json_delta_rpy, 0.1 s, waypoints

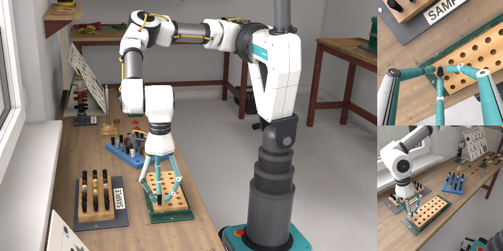R 461 187 55, 0 0 -100, -91 -41 0, 21, tips 0 -17 199, 15 9 199, -15 9 200. Base. Camera 690 1234 700, -26 -89 -37, -96 27 2

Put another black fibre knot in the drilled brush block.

{"arm": {"position": {"x": -2.9, "y": -16.3, "z": 34.2}, "rotation": {"roll": 0.2, "pitch": 0.0, "yaw": -0.4}, "thumb": {"thumb_x": 0.0, "thumb_y": 0.4, "thumb_z": 0.0}, "index": {"index_x": 0.0, "index_y": 0.2, "index_z": 0.0}, "middle": {"middle_x": -0.2, "middle_y": 0.0, "middle_z": -0.1}}, "base": {"forward": 0.0, "left": 0.2, "turn_left": 0.0}}
